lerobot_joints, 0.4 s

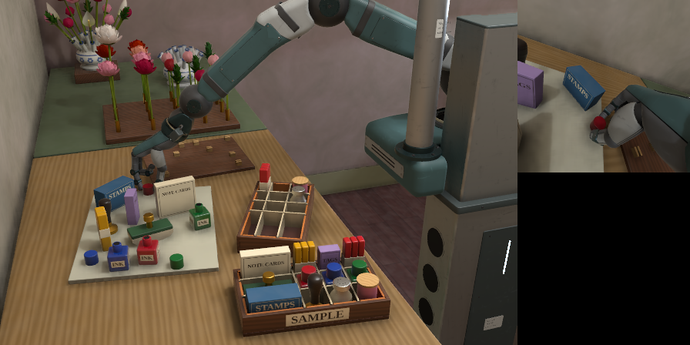R joints -73 56 76 9 20, 250 690 28, -18 11 -98, 54 84 0, 13, tips 15 26 125, 15 66 126, 6 43 74. Torso joints 618. Base. Camera -974 740 637, 87 -23 -44, -26 -96 -2
{"j1.pos": -72.5, "j2.pos": 56.2, "j3.pos": 76.1, "j4.pos": 9.3, "j5.pos": 19.6, "grip.pos": 14, "thumb_x.pos": 15.3, "thumb_y.pos": 26.5, "thumb_z.pos": 124.5, "index_x.pos": 15.4, "index_y.pos": 66.4, "index_z.pos": 125.7, "middle_x.pos": 6.4, "middle_y.pos": 43.3, "middle_z.pos": 74.0, "t1.pos": 618.2, "forward.pos": 0.0, "left.pos": 0.0, "turn_left.pos": 0.0}

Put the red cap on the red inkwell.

{"j1.pos": -72.5, "j2.pos": 56.2, "j3.pos": 76.1, "j4.pos": 9.3, "j5.pos": 19.6, "grip.pos": 0, "thumb_x.pos": 15.3, "thumb_y.pos": 33.4, "thumb_z.pos": 122.8, "index_x.pos": 16.2, "index_y.pos": 57.6, "index_z.pos": 124.1, "middle_x.pos": 6.4, "middle_y.pos": 43.3, "middle_z.pos": 72.0, "t1.pos": 618.2, "forward.pos": 0.1, "left.pos": 0.0, "turn_left.pos": 0.0}
